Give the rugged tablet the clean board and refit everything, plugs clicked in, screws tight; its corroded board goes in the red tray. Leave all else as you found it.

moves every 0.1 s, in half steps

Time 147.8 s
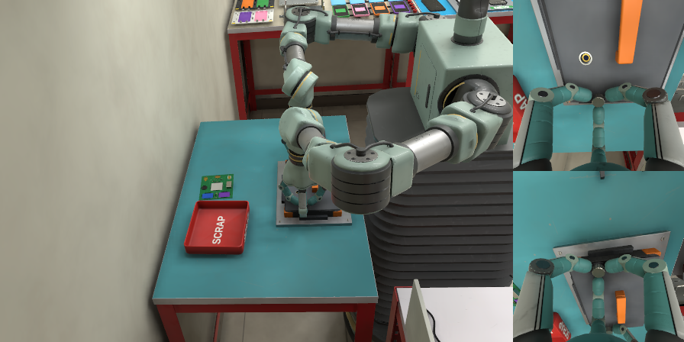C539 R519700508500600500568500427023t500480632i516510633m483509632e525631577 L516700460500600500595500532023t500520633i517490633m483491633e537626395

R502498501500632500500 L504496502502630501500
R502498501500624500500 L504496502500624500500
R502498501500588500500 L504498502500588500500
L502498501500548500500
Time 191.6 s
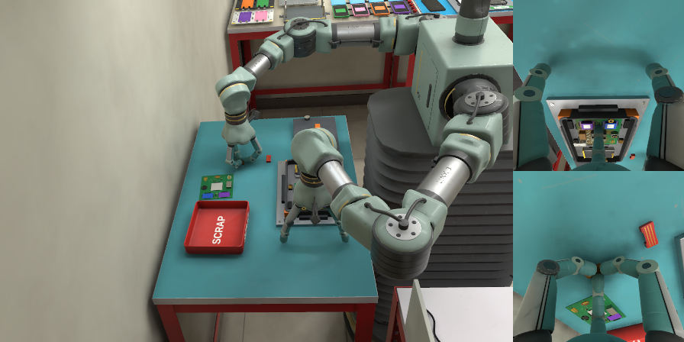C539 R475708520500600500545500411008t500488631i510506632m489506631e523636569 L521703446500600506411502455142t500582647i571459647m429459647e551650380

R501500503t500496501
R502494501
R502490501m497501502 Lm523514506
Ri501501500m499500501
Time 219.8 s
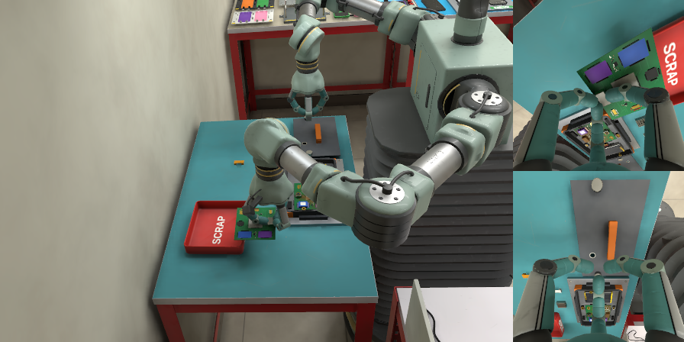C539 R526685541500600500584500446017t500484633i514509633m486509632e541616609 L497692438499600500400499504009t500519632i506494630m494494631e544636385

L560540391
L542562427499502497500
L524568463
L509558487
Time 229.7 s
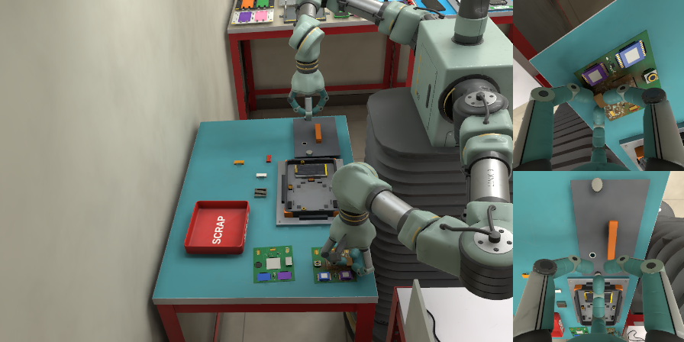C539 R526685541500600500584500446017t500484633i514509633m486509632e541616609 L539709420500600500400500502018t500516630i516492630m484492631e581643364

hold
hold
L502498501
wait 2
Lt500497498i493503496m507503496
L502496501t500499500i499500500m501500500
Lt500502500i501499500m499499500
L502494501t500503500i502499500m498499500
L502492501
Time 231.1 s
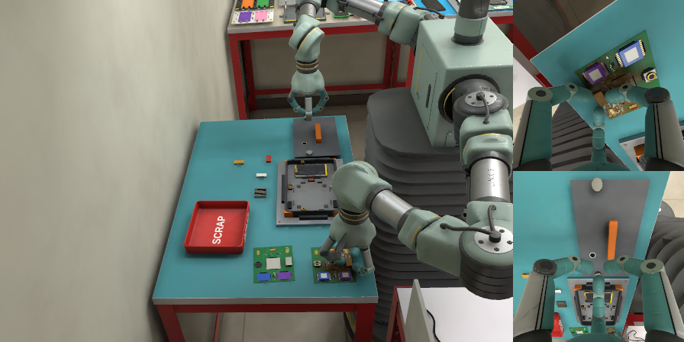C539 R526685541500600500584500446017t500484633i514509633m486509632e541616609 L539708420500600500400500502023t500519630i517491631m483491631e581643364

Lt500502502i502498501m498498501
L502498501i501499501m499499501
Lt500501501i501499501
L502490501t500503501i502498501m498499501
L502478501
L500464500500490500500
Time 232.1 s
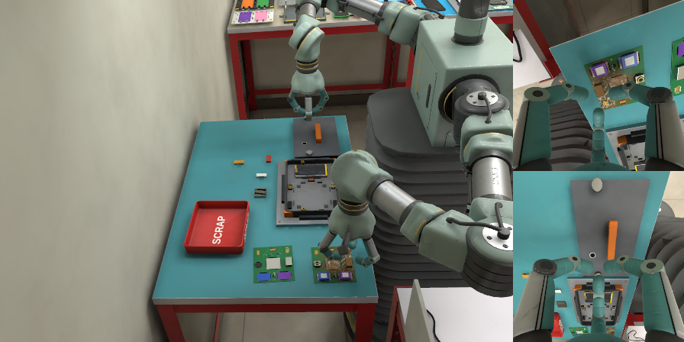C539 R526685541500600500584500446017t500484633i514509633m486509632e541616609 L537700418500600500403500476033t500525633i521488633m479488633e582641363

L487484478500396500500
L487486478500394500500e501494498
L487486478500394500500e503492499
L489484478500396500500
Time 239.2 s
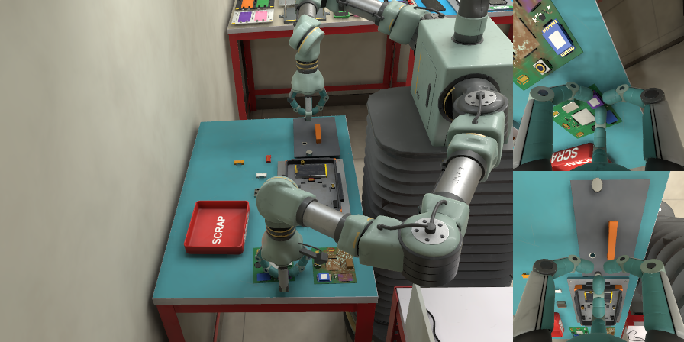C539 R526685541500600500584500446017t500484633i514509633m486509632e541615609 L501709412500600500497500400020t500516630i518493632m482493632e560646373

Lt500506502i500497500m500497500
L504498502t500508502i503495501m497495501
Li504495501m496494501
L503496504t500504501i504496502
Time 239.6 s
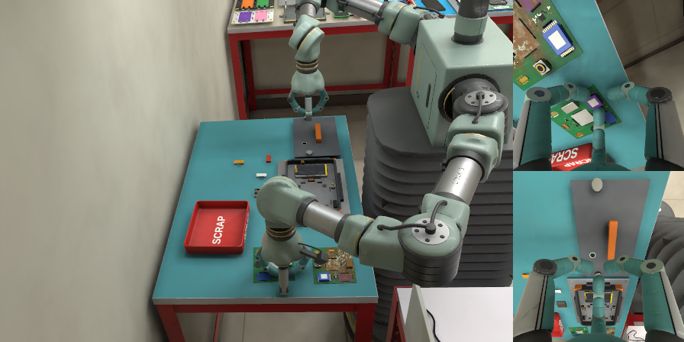C539 R526685541500600500584500446017t500484633i514509633m486509632e541616609 L501709412500600500497500400029t500523632i519489631m480489632e560646373

Li504497502m497496502
Lm497497502
L502498501i503498502
hold
L502492501
L502480501
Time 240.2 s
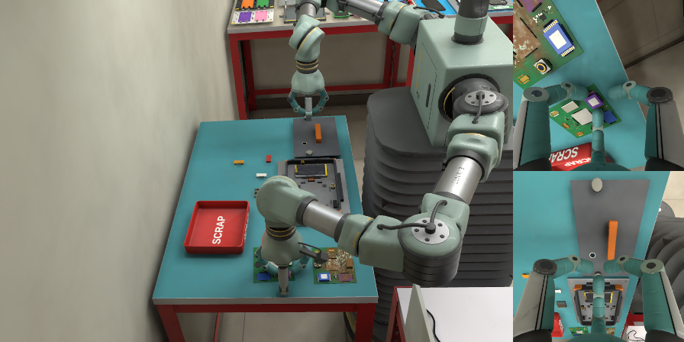C539 R526685541500600500584500446017t500484633i514509633m486509632e541616609 L501708412500600500497500400034t500525633i522487633m478486633e560646373

L511462501m499500501
L528444498i499501500m501501500
L556440495i498501499m502502499
L585448492
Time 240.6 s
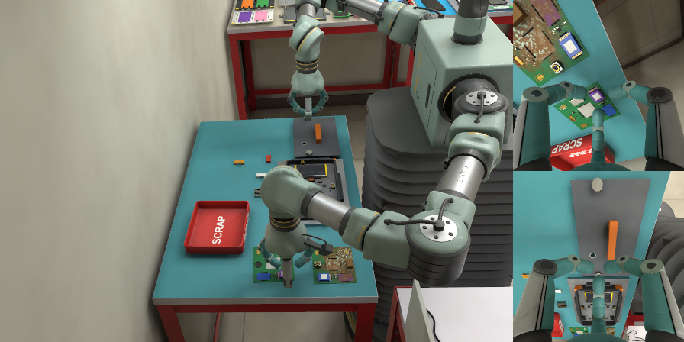C539 R526685541500600500584500446017t500484633i514509633m486509632e541615609 L505701412500600500497500400035t500525633i522487633m478487633e563643371

L597462491
L587474493
L561484495
L532490498
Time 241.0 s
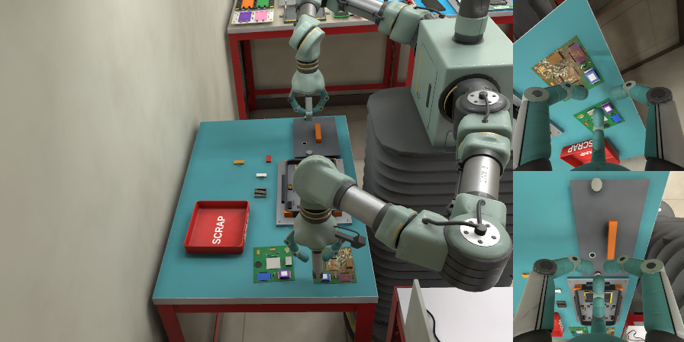C539 R526685541500600500584500446017t500484633i514509633m486509632e541616609 L519696410499600500497500400033t500525633i521487633m479488633e574641366

hold
hold
hold
hold
hold
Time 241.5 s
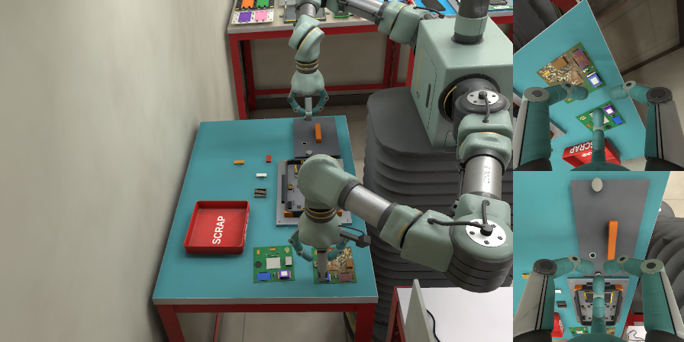C539 R526685541500600500584500446017t500484633i514509633m486509632e541616609 L521696410500600500497500400033t500525633i521487633m479488633e576641366

hold
L505514498
L509530496
L515542492
L515544492
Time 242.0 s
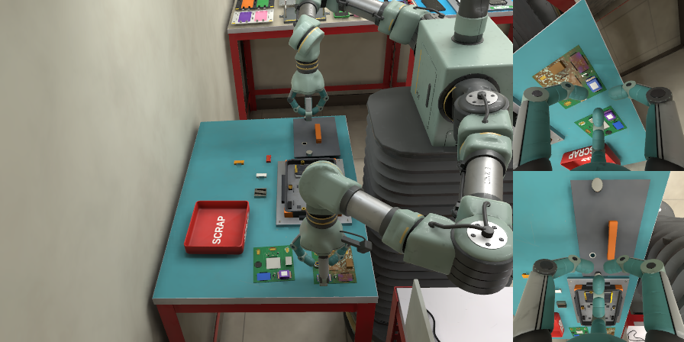C539 R526685541500600500584500446017t500484633i514509633m486509632e541616609 L521699409500600500497500400033t500525633i521487633m479488633e577642365

L512540495
L507534499
L502526501
L502518501
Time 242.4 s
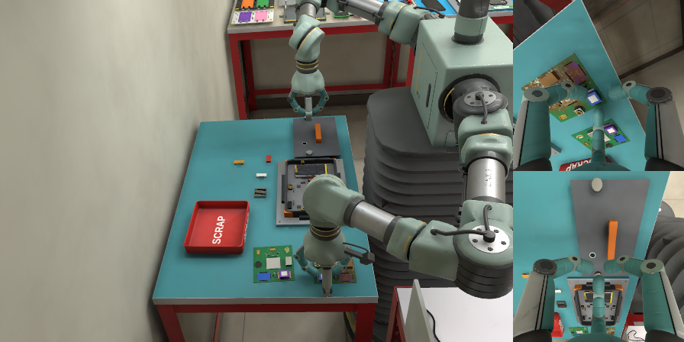C539 R526685541500600500584500446017t500484633i514509633m486509632e541616609 L523707408500600500497500400033t500525633i521487633m479488633e578644365

hold
hold
hold
hold
Lt500496500i496503500m504503500
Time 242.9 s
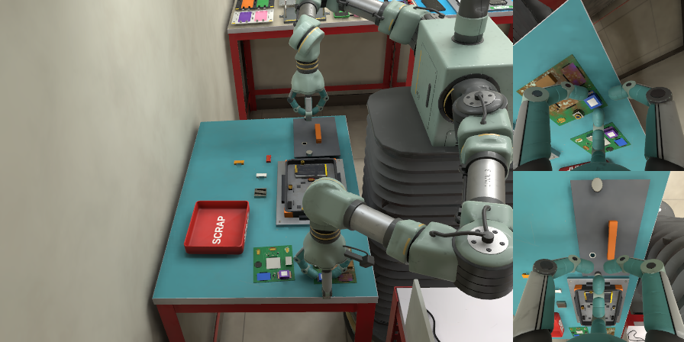C539 R526685541500600500584500446017t500484633i514509633m486509632e541616609 L523708408500600500497500400033t500525633i521487633m479488633e578644365

hold
Lt500496500i496503500m504503500
Lt500496500i496502500m503502500
Lt500501500i499500500m501500500
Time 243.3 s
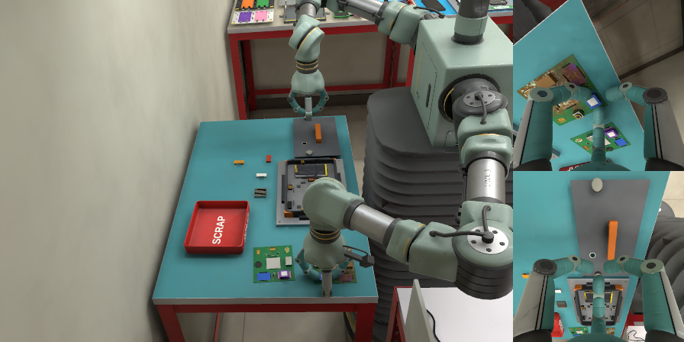C539 R526685541500600500584500446017t500484633i514509633m486509632e541616609 L523708408500600500497500400024t500520633i518490633m483491633e578644365

Lt500500499i496502498m504501498
Lt500498498i494503496m507503496
Lt500497497i493504495m508503495
hold
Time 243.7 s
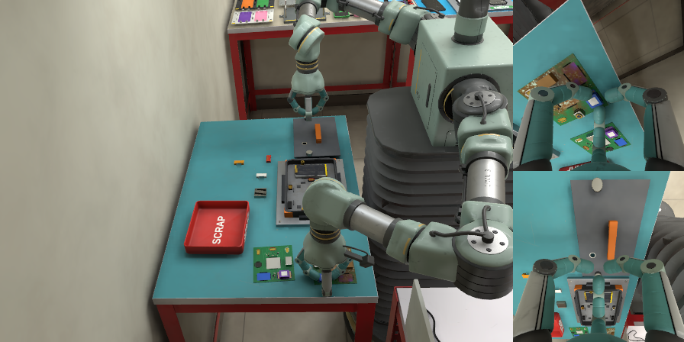C539 R526685541500600500584500446017t500484633i514509633m486509632e541616609 L523708408500600500497500400022t500518631i518492633m483492633e578644365

Lt500499499m507502496
Li492501496
hold
hold
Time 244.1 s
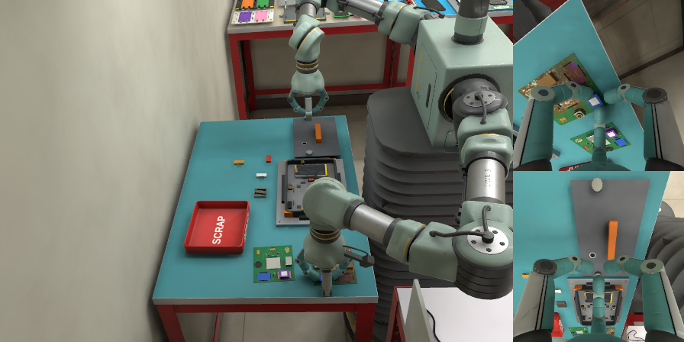C539 R526685541500600500584500446017t500484633i514509633m486509632e541616609 L523708408500600500497500400021t500517630i518493632m483493632e578644365

hold
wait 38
L502488501
L499478502
L485458503
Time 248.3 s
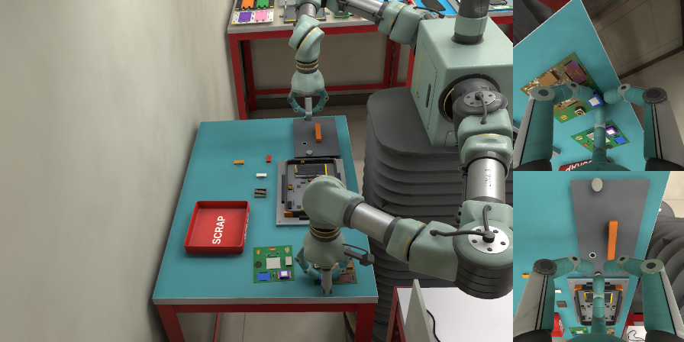C539 R526685541500600500584500446017t500484633i514509633m486509632e541616609 L523706408500600500497500400021t500517630i518493632m483493632e578644365

L463444506
L423450510500498500500
L386466512500496500500e401492544
L362484515498494499500
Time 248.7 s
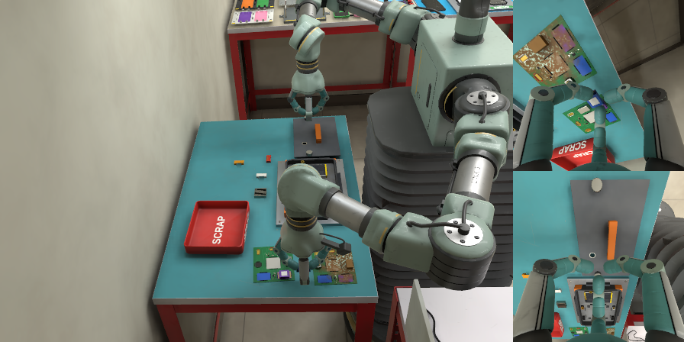C539 R526685541500600500584500446017t500484633i514509633m486509632e541616609 L512700409500600501498501400021t500517630i518493632m483493632e569643368

L360494514497494501500
L393512513
L430526509499496502500
L467526503
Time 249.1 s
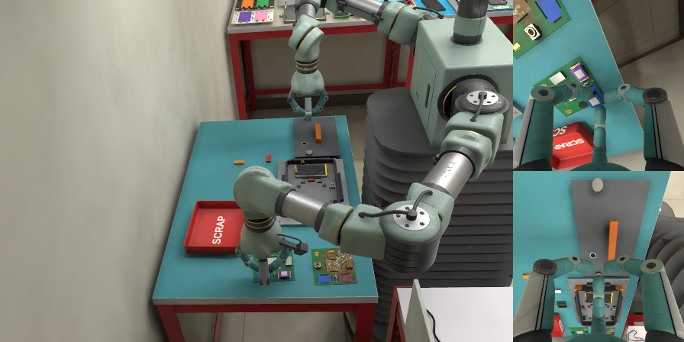C539 R526685541500600500584500446017t500484633i514509633m486509632e541616609 L491702411501600500501500400021t500517630i518493632m483493632e554643378

hold
hold
L501498503
hold
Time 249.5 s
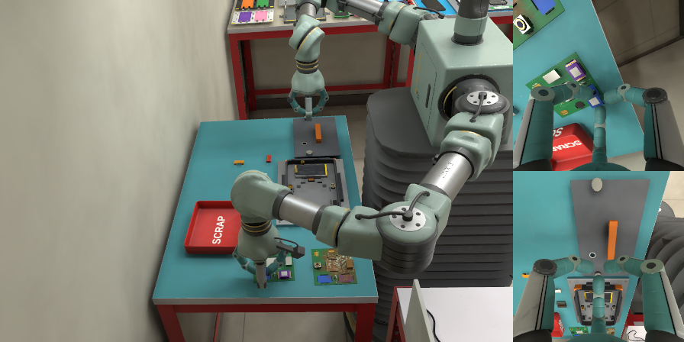C539 R526685541500600500584500446017t500484633i514509633m486509632e541616609 L490703411500600500502500400021t500517630i518493632m483493632e552644378

hold
hold
L504506506500498500500
L504516509500496500500
L504520509500496500500
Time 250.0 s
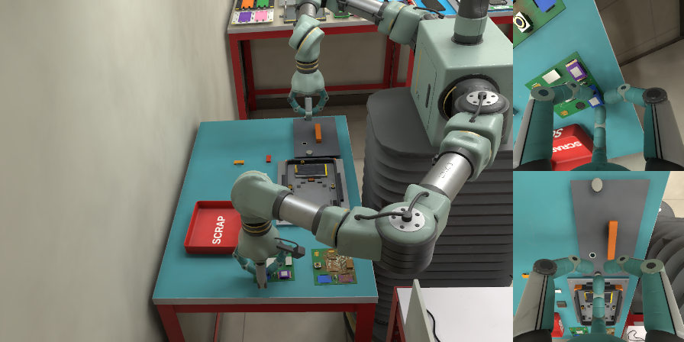C539 R526685541500600500584500446017t500484633i514509633m486509632e541616609 L490705412500600500503500400021t500517630i518493632m483493632e552645379

L502520505
L501514503
L501510503
L504506502
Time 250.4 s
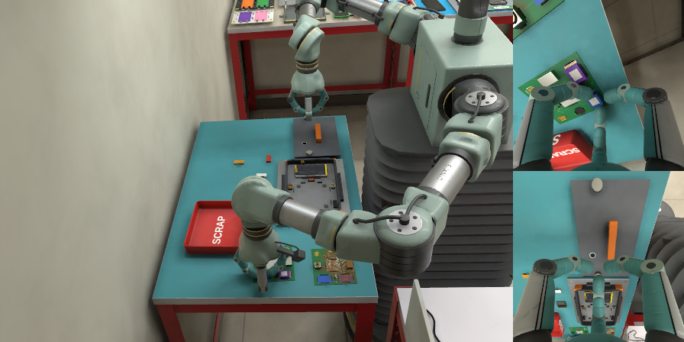C539 R526685541500600500584500446017t500484633i514509633m486509632e541616609 L490708412500600500504500400021t500517630i518493632m483493632e552646379

L504504502
hold
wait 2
L502502501t500502501i495499498m505499498
L502500501t500505502i500497500m500497500
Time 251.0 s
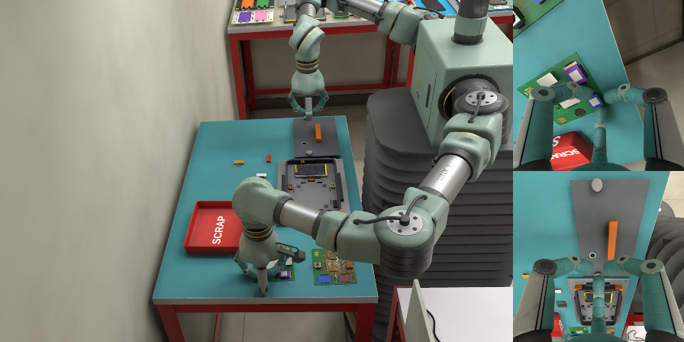C539 R526685541500600500584500446017t500484633i514509633m486509632e541616609 L490709412500600500504500400021t500518630i518493632m483494632e552647379

L502496501t500506503i503495501m497495501
Lt500505502i504494501m496494501
Li504495501m496495501
Li503496501m496496501
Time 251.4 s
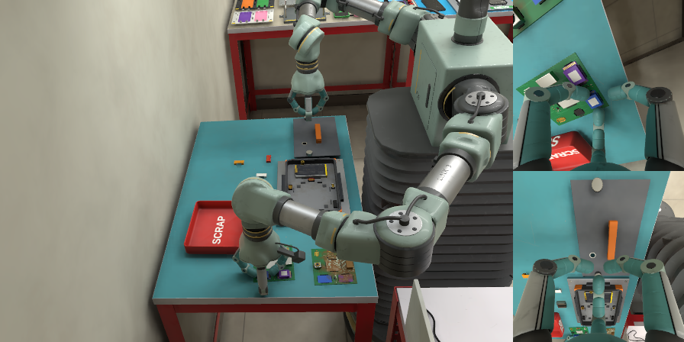C539 R526685541500600500584500446017t500484633i514509633m486509632e541616609 L490709412500600500504500400031t500524633i520488632m480488632e552647379

hold
hold
hold
L502484501i501500501
L505470503500496500500m499500501
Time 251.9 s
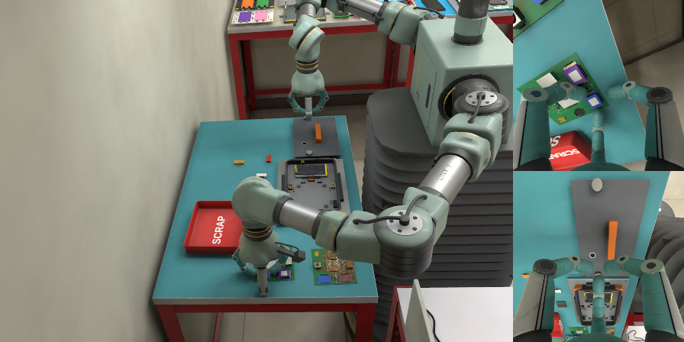C539 R526685541500600500584500446017t500484633i514509633m486509632e541616609 L490708412500600500504500400035t500524633i522486632m478486633e552647379

L527450509500486500500i500501500m501501500
L556440517500472500500
L596444527500454500500i499501500
L624456534500440500500i499501500m501501500
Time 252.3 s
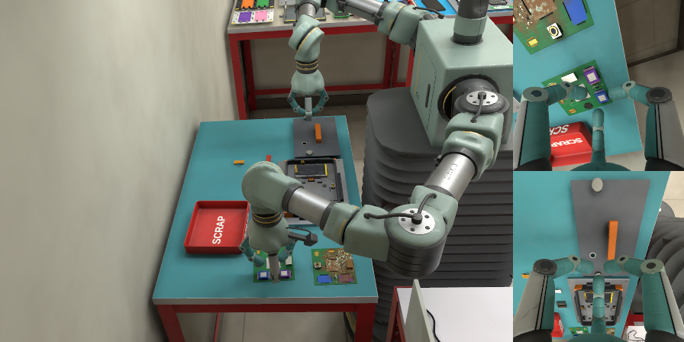C539 R526685541500600500584500446017t500484633i514509633m486509632e541616609 L495701414500600500514500401034t500524633i522487633m478487633e556643376

L620470534500442500500
L598478528500452500500
L561486517500470500500
hold
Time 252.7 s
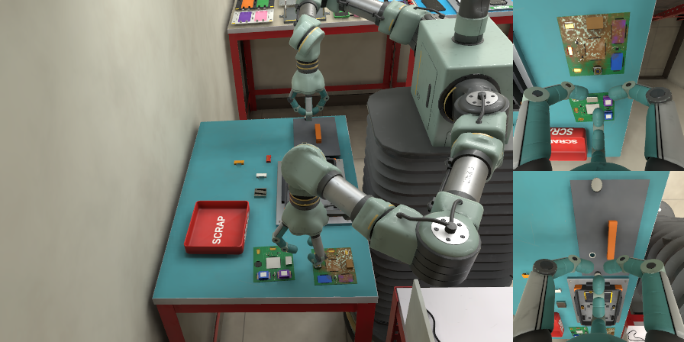C539 R526685541500600500584500446017t500484633i514509633m486509632e541616609 L515696419499600500546500411033t500524633i521488633m479488633e565643370

hold
hold
L501496503501500498500
hold
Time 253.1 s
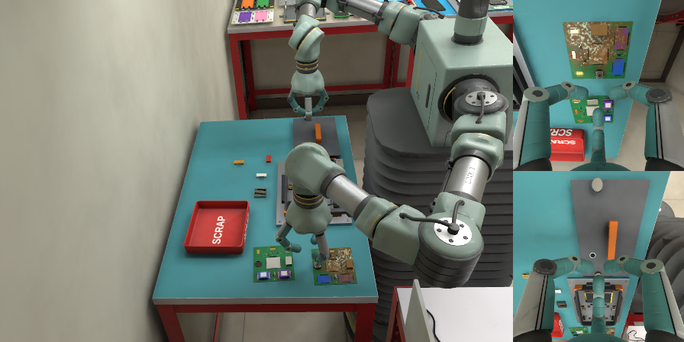C539 R526685541500600500584500446017t500484633i514509633m486509632e541616609 L516696420500600500548500412033t500524633i521488633m479488633e566643370

hold
hold
L509514500500498500500t500496500i496502500m504502500
L513528500500496500500t500499499i497502499m503502499
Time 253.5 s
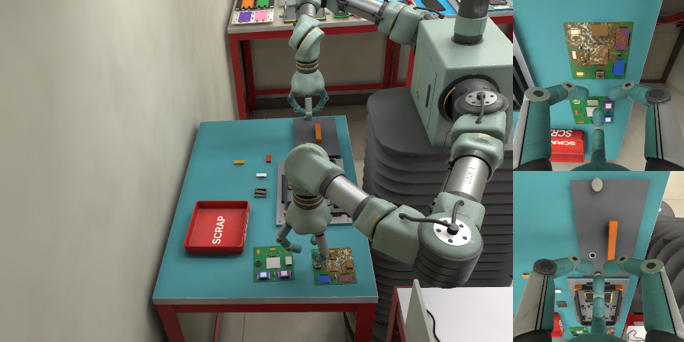C539 R526685541500600500584500446017t500484633i514509633m486509632e541616609 L516697420500600500548500412029t500522633i520489633m480488633e565644370

L517542497t500497498i494503497m505503497
L517544497500496500500t500500499i499501499m501501499
L513540497t500498500i497502499m503502499
L507534499t500499501i500500501m500500501
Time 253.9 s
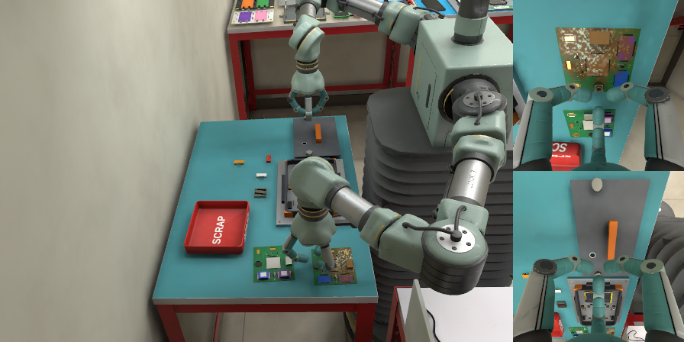C539 R526685541500600500584500446017t500484633i514509633m486509632e541616609 L518704419500600500550500413024t500521632i517490631m483490631e568646369

L504526502i499501500m501500500
L503518504t500497499i496502499m504502499
Lt500499500i501500501m499500501
hold
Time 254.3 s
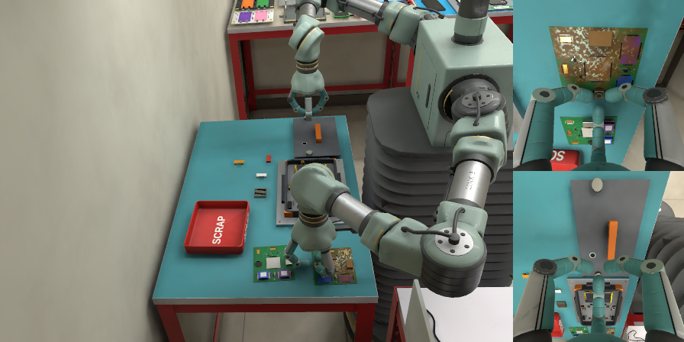C539 R526685541500600500584500446017t500484633i514509633m486509632e541616609 L518708419500600500550500413019t500519632i515492631m485491631e568648369

L502498501
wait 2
Lt500496500i496502500m504502500
hold
Lt500496500i495502500m504502500
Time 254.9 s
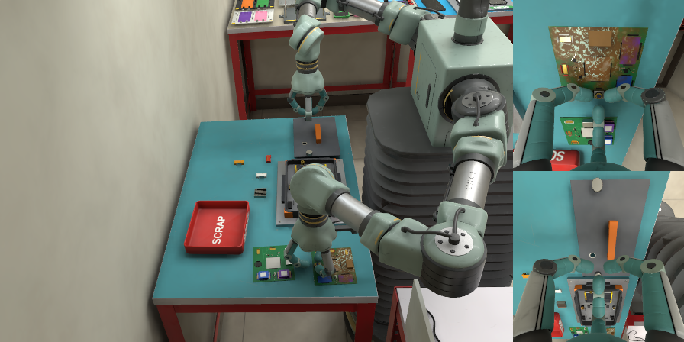C539 R526685541500600500584500446017t500484633i514509633m486509632e541616609 L518708419500600500550500413017t500517632i515492633m485492633e568648369

Lt500496501m503502500
Lt500499499i498502498m502501498
Lt500498498i495504496m504502497
Lt500497496i494505494m505503496
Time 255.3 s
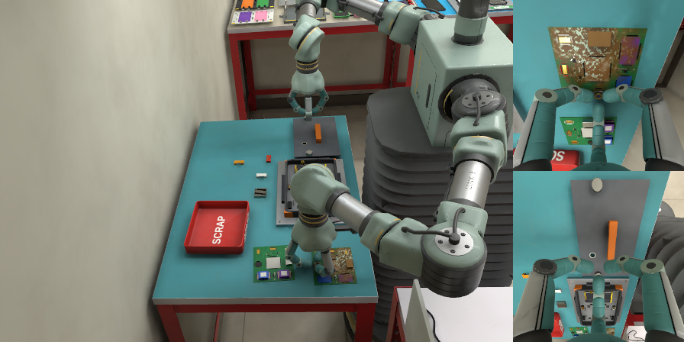C539 R526685541500600500584500446017t500484633i514509633m486509632e541616609 L518708419500600500550500413013t500516633i513492633m489494631e568648369

Li495505496
Lt500494497i495506497m503502499
Li496507497
hold
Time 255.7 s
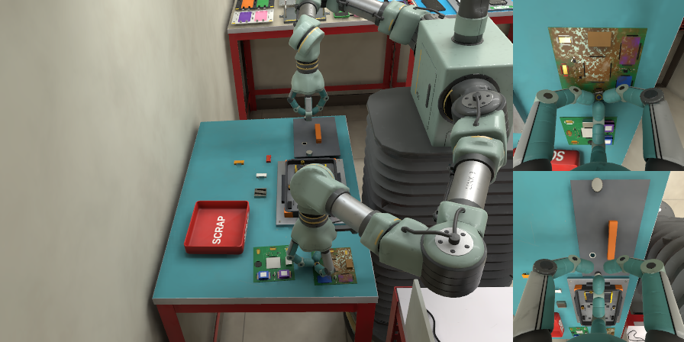C539 R526685541500600500584500446017t500484633i514509633m486509632e541616609 L518708419500600500550500413009t500516632i511491632m493496629e568648369

hold
L502488501
L499476502
L487450504t500494496i497508496
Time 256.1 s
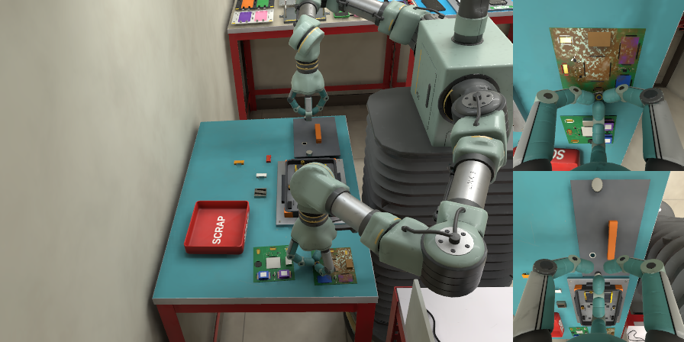C539 R526685541500600500584500446017t500484633i514509633m486509632e541616609 L518707419501600500550500413009t500516633i511491632m493496629e568648369

L465428507
L422428512499498502500
L382444516
L353476519i498509496
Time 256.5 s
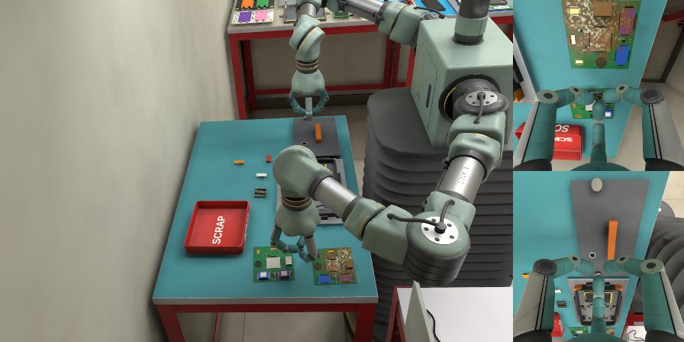C539 R526685541500600500584500446017t500484633i514509633m486509632e541616609 L507696420500600500550500414009t500516633i511491632m493496629e559644374

L351504518
L387534514e422512566
L432552510e453520543
L473546504
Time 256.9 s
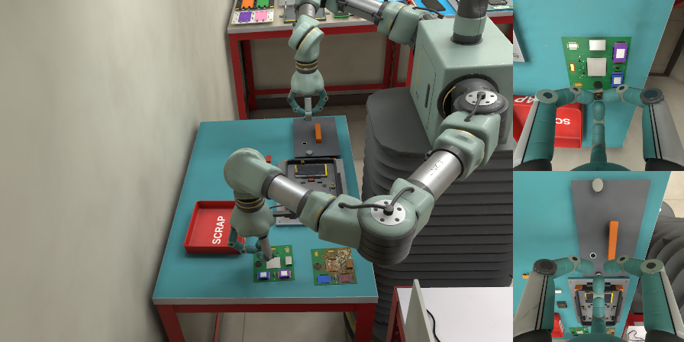C539 R525685541500600500584500445017t500484633i514509633m486509632e541615609 L487698423501600500551500414009t500516633i512491632m493496629e545645385

hold
hold
hold
hold
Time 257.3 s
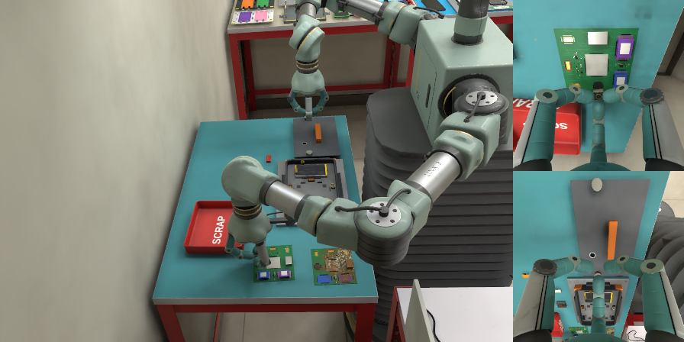C539 R526685541500600500584500446017t500484633i514509633m486509632e541615609 L485703423500600500551500414009t500516633i512491633m493496629e545647385

hold
hold
L504504502
L505512503
L505518503
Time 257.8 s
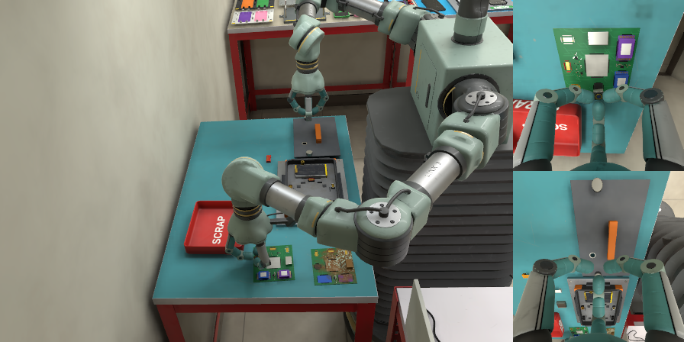C539 R526685541500600500584500446017t500484633i514509633m486509632e541616609 L485704423500600500551500414009t500516633i512491633m493496629e545647385

L504516502
L504514502
L504510502
L504506502
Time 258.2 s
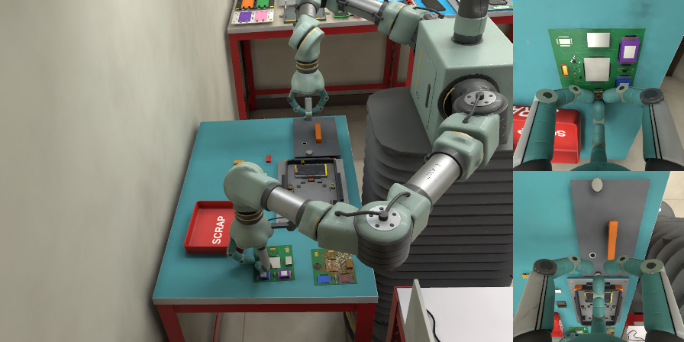C539 R526685541500600500584500446017t500484633i514509633m486509632e541616609 L485708423500600500551500414009t500516633i512491633m493496629e545649385

L502504501
hold
hold
Lt500496497i497505498
